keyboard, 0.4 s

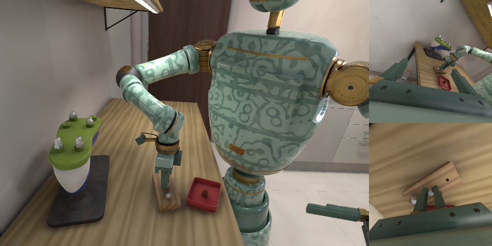R -24 451 535, 0 100 -1, 8 1 100, 17. L 236 296 223, -94 15 32, 24 -40 88, 110. Base. Camera 497, 3 41 91, 100 -8 0

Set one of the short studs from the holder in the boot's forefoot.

R> a18 r42 w2 k3 e2 j1 x6
